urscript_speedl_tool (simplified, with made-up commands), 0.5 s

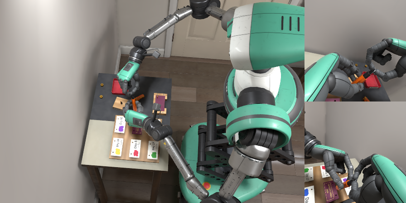R -46 1138 722, 13 87 -48, -70 -26 -66, 0, tips 17 35 106, 20 53 108, 7 44 64, -10 41 58, -21 40 52. L -38 1168 696, -5 46 88, 100 0 6, 10, tips 17 -31 126, 24 -58 126, 5 -56 125, -10 -43 57, -21 -39 54. Base. Camera 1988, 3 85 52, 100 -4 0

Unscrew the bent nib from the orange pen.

right: speedl(in_tool([0.007, 0.005, -0.001, 0.01, 0.01, -1.80]), a=5)
right: rq_move(255)
right: set_thumb([0.000, 0.000, 0.000])
right: set_index([0.000, 0.000, 0.000])
right: set_middle([0.000, 0.002, -0.001])
right: set_ring([-0.001, 0.004, -0.004])
right: set_little([-0.001, 0.002, -0.002])
left: speedl(in_tool([0.000, 0.000, 0.000, 0.00, 0.00, 0.00]), a=5)
left: rq_move(255)
left: set_thumb([0.000, 0.000, 0.000])
left: set_index([0.000, 0.000, 0.000])
left: set_middle([0.000, 0.000, 0.000])
left: set_ring([0.000, 0.000, 0.000])
left: set_little([0.000, 0.000, 0.000])
set_base([0.000, 0.000, 0.000])
